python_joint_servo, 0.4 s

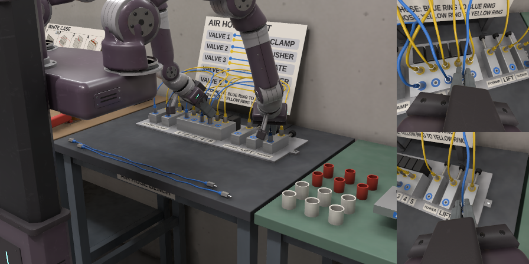R joints 20 50 55 57 -68 -33 25, 555 -252 81, 60 32 -73, 46 -89 -1, 9. L joints -23 70 10 92 1 -34 0, 561 -17 89, 63 -25 -73, -37 -93 0, 9. Torso joints 903. Base. Camera -730 -1020 621, 73 59 -34, 63 -78 -2
right.servo_j([0.356, 0.873, 0.963, 0.989, -1.191, -0.580, 0.443])
right.gripper.move(0.009)
left.servo_j([-0.394, 1.214, 0.177, 1.598, 0.021, -0.599, -0.005])
left.gripper.move(0.009)
torso.move(0.903)
base.move(0.000, 0.000, 0.000)

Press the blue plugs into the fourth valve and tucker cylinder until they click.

right.servo_j([0.355, 0.864, 0.968, 0.993, -1.187, -0.582, 0.438])
right.gripper.move(0.000)
left.servo_j([-0.394, 1.212, 0.178, 1.600, 0.025, -0.607, -0.009])
left.gripper.move(0.000)
